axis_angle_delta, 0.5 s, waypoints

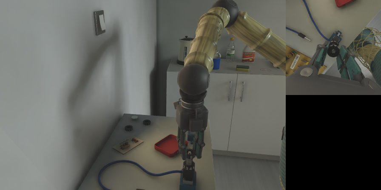R 439 317 941, 0 0 -100, -78 -63 1, 33. Camera 221 913 1391, 50 -77 -39, -85 -53 -3

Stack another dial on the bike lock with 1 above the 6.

position: 0.0 0.0 -0.6; gripper: 0.0
